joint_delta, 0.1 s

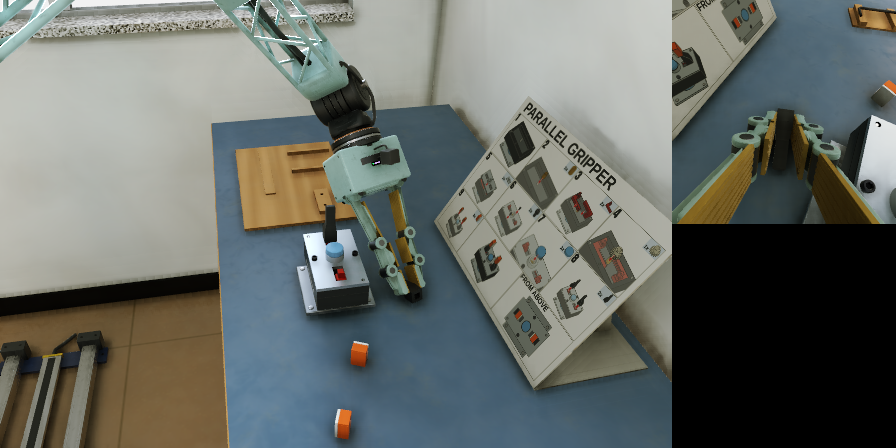R joints -27 56 85 -52 60 134, 901 191 31, 22 -66 -72, -95 -33 1, 21. Torso joints 22. Camera 628 -513 710, 16 78 -60, 98 -20 1

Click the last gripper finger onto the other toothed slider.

R498490494507519429479
